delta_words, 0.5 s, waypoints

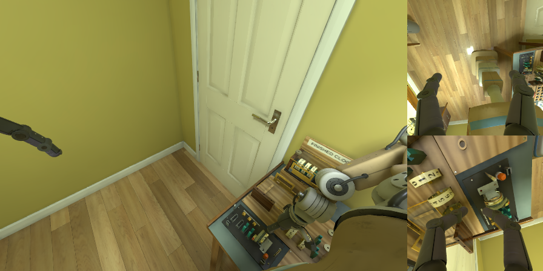R 272 652 240, -9 99 11, -97 -7 -22, 27, tips 0 -22 145, 0 22 146. L -332 209 169, 0 100 0, 87 0 50, 126, tips 0 75 146, 0 -74 147. Base. Head -30 40. Camera 739, 0 65 76, 100 0 0

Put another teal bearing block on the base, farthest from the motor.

R right 131 up 1 near 8 tipnear 7 cw 41 tipright 1 close 27t500509498i500486495 L left 1 B500500500 E501500
